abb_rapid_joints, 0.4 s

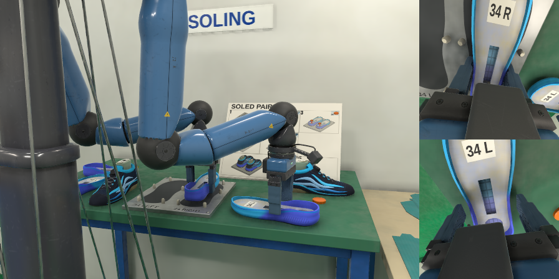R joints 38 -13 118 0 -105 -128, 293 -381 889, 0 0 -100, 100 0 0, 94. L joints -54 10 92 0 -103 65, 325 -127 888, 0 0 -100, 19 -98 0, 55. Torso joints 763. Base. Camera -559 -637 1205, 87 47 -17, 47 -88 -2
T_ROB_R: MoveAbsJ [37.9,-13.2,118.3,0.1,-105.2,-128.1], vmax, fine, tool0;
T_ROB_R: g_MoveTo 94.0;
T_ROB_L: MoveAbsJ [-54.5,10.5,92.3,-0.1,-102.6,65.1], vmax, fine, tool0;
T_ROB_L: g_MoveTo 55.3;
Set_torso [762.9];
Set_base [0.0,0.0,0.0];

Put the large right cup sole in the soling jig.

T_ROB_R: MoveAbsJ [37.8,-13.7,114.5,0.1,-100.7,-127.9], vmax, fine, tool0;
T_ROB_L: MoveAbsJ [-54.5,10.3,90.8,-0.2,-100.8,65.1], vmax, fine, tool0;
T_ROB_L: g_MoveTo 46.4;
Set_base [-0.1,0.0,0.0];
